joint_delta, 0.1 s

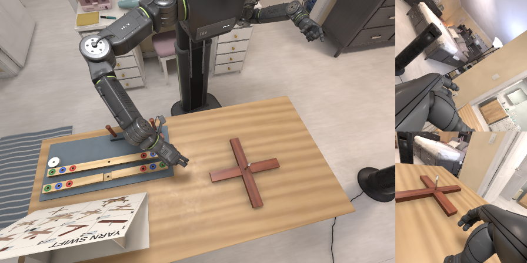R joints 82 72 -102 82 126 -39 -21, 537 -377 99, -10 36 -93, 96 27 0, 54, tips 13 6 105, 20 73 105, 5 72 105, -8 34 55, -18 33 50. L joints -37 20 55 139 91 -44 63, 351 365 269, 67 -75 3, -74 -65 19, 61, tips 13 11 103, 13 -89 104, 5 -37 62, -8 -34 56, -18 -33 50. Torso joints 738. Base. Camera 798 -442 767, -43 23 -88, 45 89 1

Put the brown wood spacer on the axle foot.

R436586547506600361239501t500500500i500500500m500500500r500500500l501500500 L500500499500498501501499t500500500i500500500m500500500r500500500l499500500
